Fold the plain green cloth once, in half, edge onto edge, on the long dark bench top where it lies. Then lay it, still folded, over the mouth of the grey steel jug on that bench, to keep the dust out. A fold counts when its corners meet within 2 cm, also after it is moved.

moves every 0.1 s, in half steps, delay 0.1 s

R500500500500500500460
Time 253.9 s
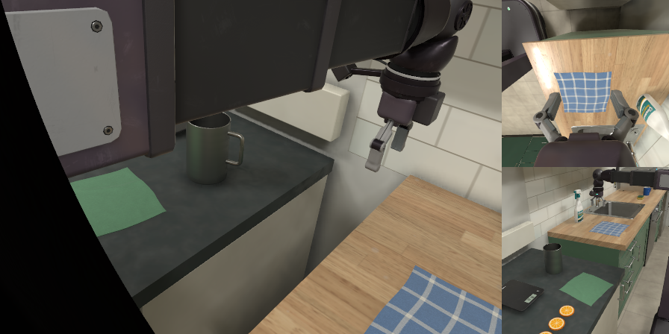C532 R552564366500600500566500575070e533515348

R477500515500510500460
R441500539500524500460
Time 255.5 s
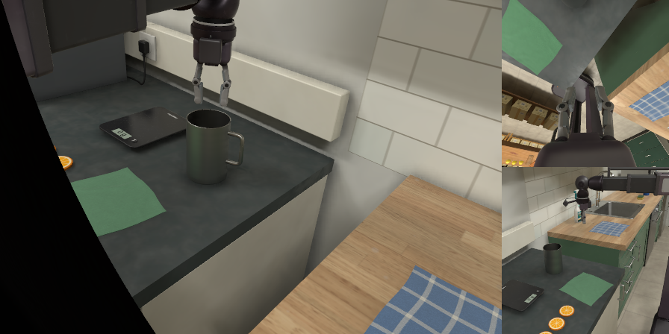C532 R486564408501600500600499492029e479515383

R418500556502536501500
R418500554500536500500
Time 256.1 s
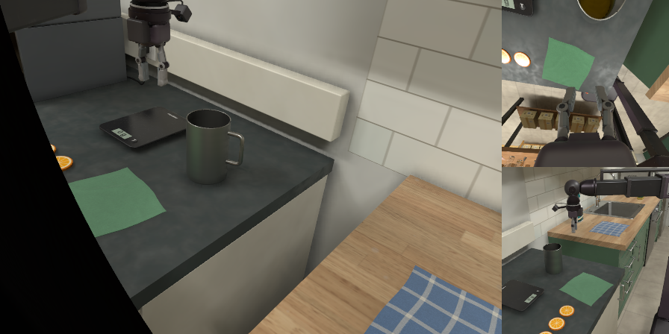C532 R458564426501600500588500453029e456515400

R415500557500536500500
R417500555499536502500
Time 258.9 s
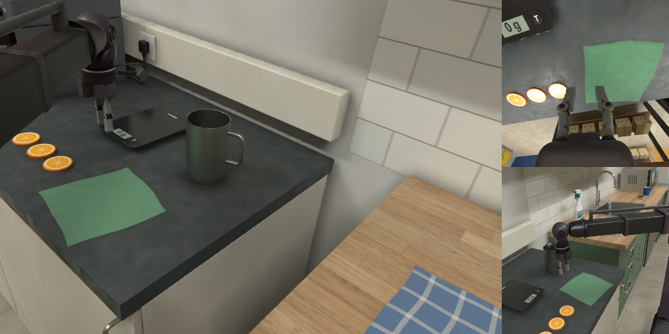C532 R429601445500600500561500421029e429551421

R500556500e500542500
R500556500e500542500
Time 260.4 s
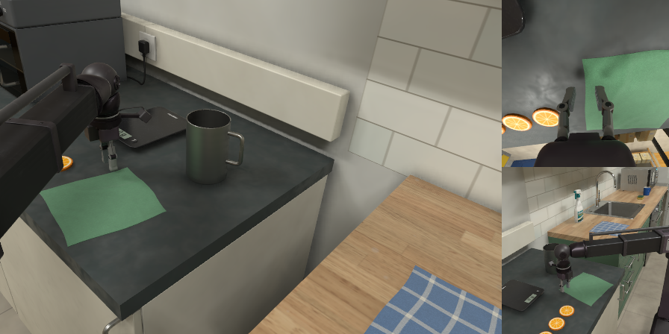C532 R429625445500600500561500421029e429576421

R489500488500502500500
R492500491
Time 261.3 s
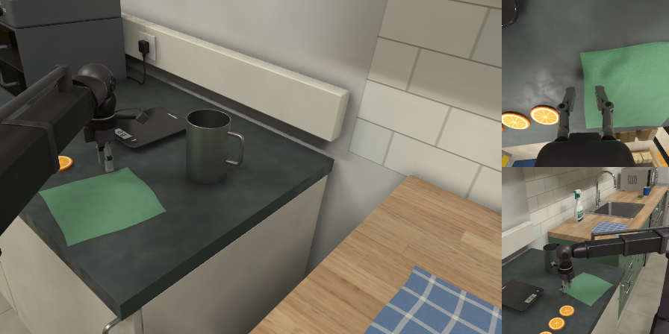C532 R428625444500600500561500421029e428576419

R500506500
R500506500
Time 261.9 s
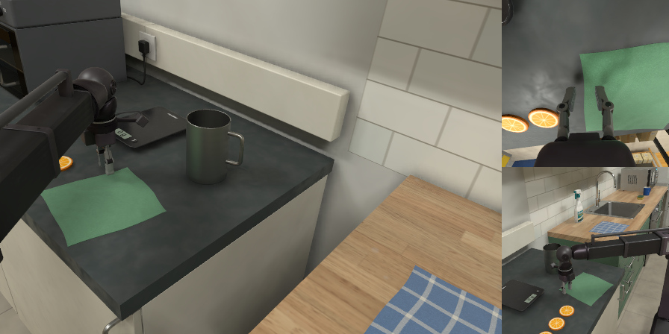C532 R428627444500600500561500421029e428578419

R500510500
R500510500
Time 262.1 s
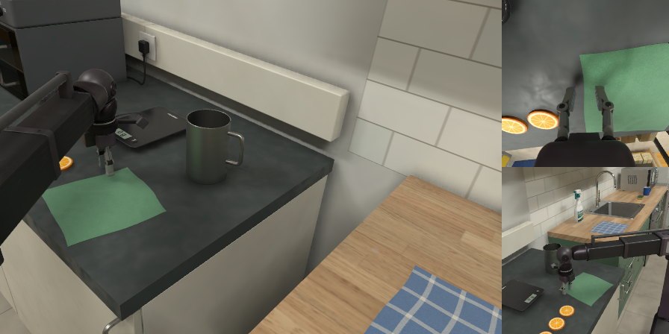C532 R428628444500600500561500421029e428579419

R500508500
R500506500
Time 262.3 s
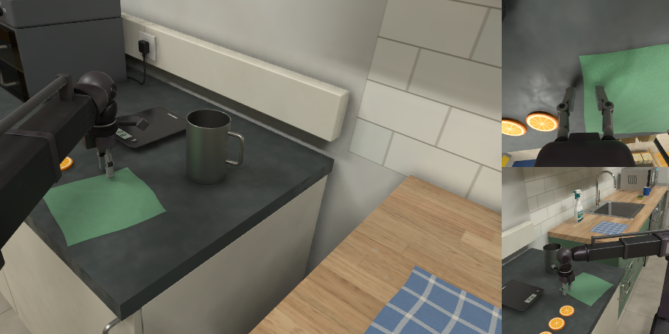C532 R428629444500600500561500421029e428580419

R500504500
R500504500
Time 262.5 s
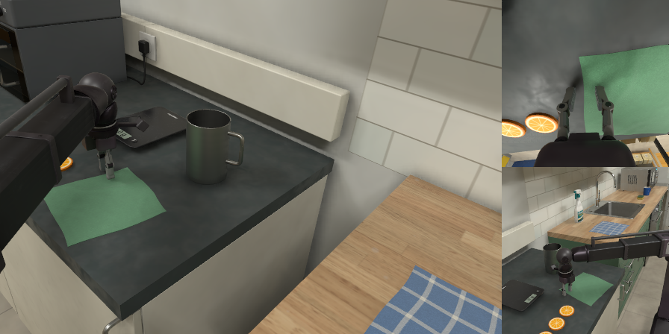C532 R428630444500600500561500421029e428581419

R499500502
hold
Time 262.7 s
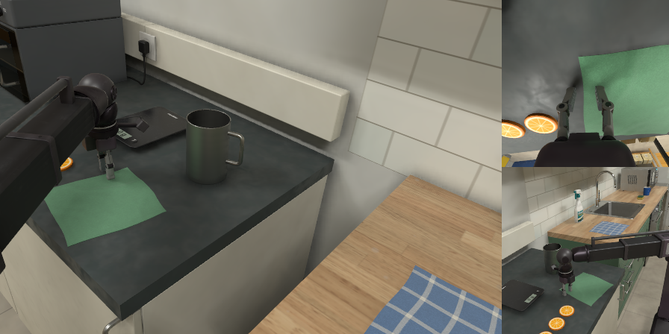C532 R428630443500600500561499421029e428581419

hold
hold
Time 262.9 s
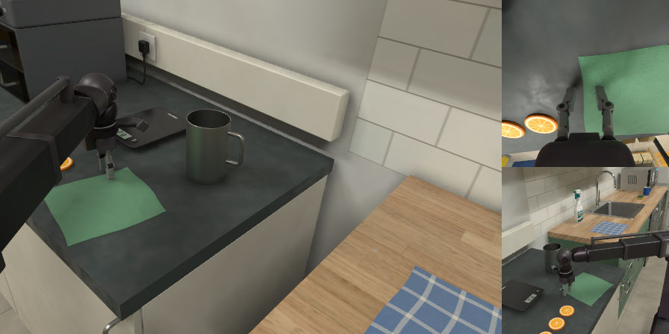C532 R428630444500600499561499421029e427581419

hold
R501500498500500500494
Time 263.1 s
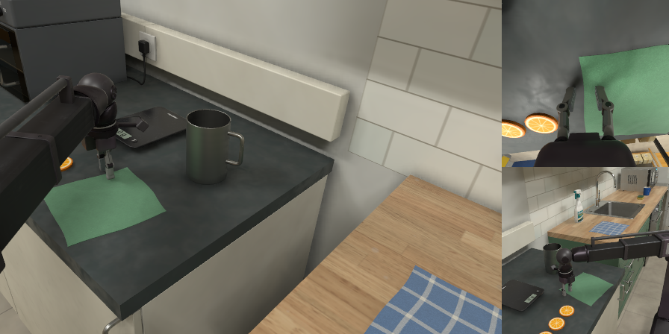C532 R428630444500600500561499421029e427581419

R503500497500500500488
R503500497
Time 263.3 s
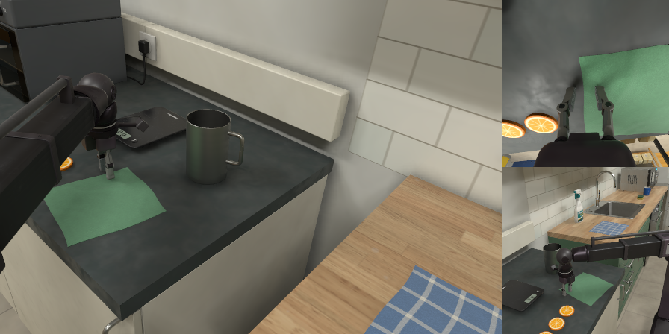C532 R428630443500600499561499421027e427581419

R501500498502500501488
hold
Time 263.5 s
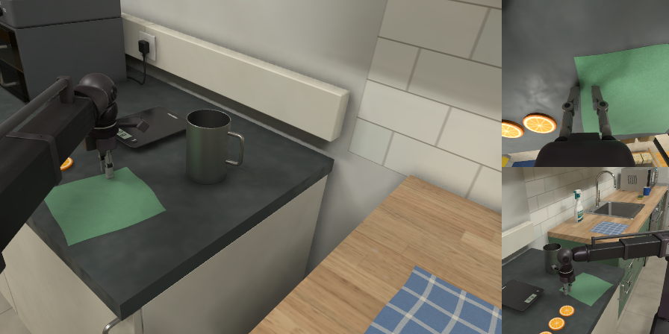C532 R428630443500600499561499421016e428581419

R500502500500500500493
R500502500500500500494
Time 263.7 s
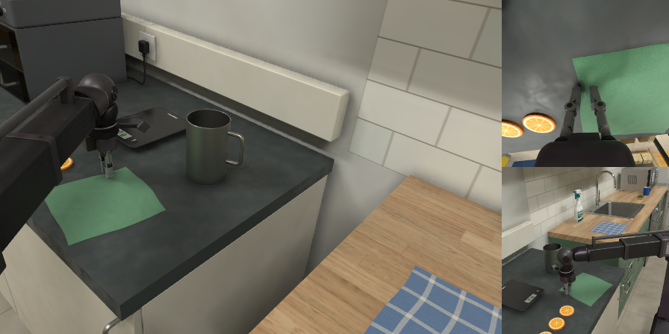C532 R429630442500600499561499421011e428581418

R500502500
R503500500502500501495
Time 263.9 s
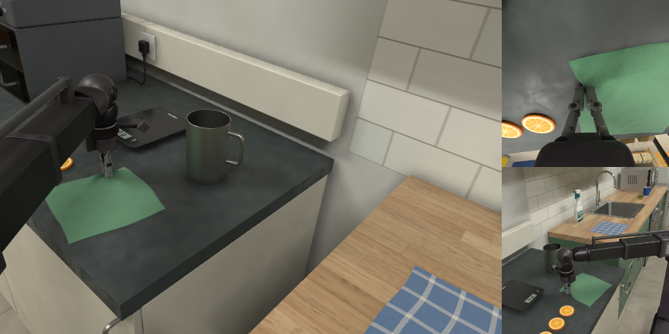C532 R429630442500600499561499421003e428581418

hold
R501500498
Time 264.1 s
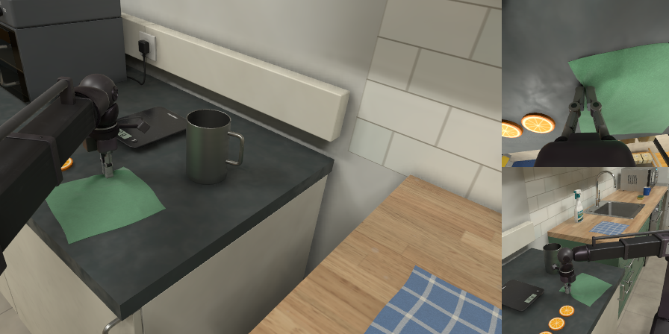C532 R429630442500600500561500421002e428581418

hold
hold
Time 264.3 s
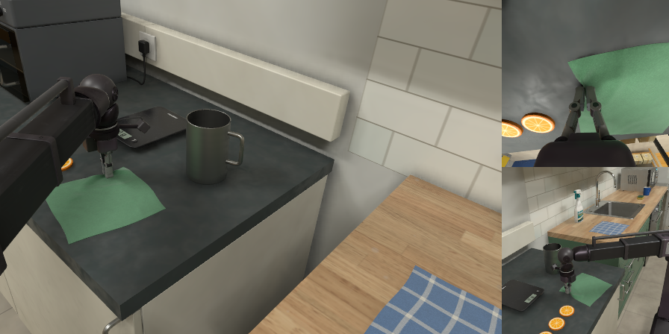C532 R429630442500600500561500421002e429581417

hold
R501500498512500508500
R503498497524500518500
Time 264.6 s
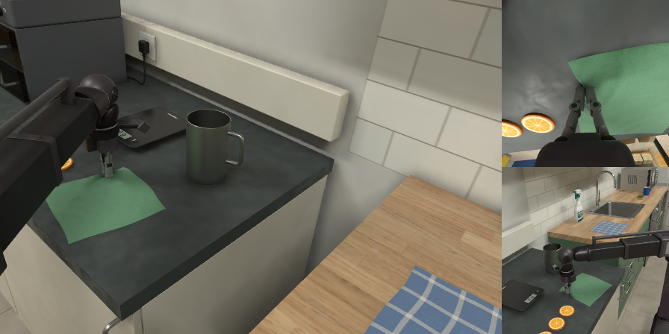C532 R429630442500600500561500421002e429581417

R502494494530500523500
R501488493530500523500
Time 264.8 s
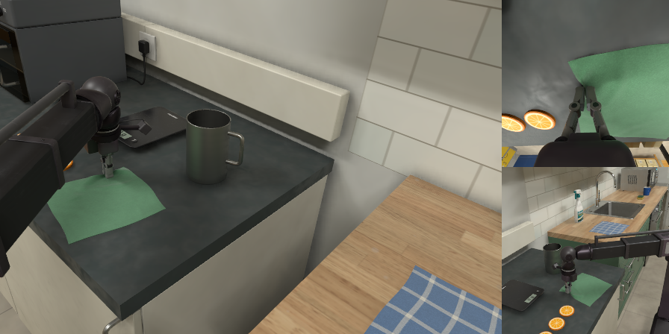C532 R429630442494599509560511421002e431581413

R499482486530500523500
R498478477530500523500
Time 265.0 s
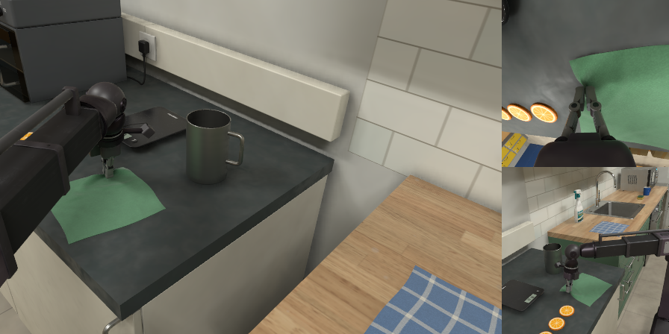C532 R429629441485597520559525423002e435581406

R497476463529500522500
R496472449527500520500
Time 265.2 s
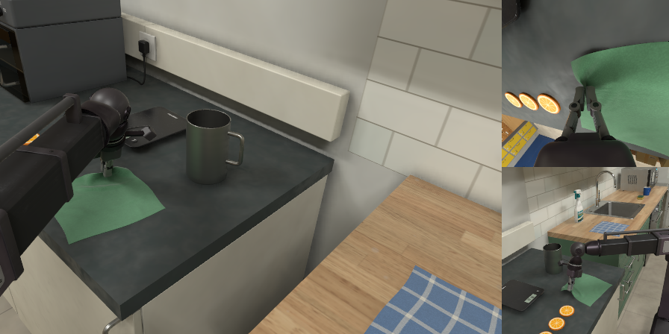C532 R429626439477592531556538426002e438581399

R504474443524500518500
R515478442520500514500
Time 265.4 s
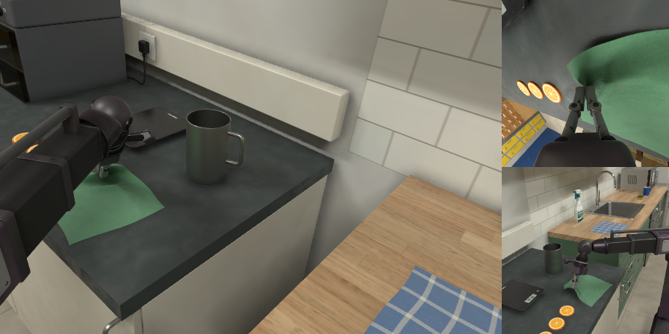C532 R429623433470587540552550431002e441581389

R530484446512500510500
R541490451506500505500
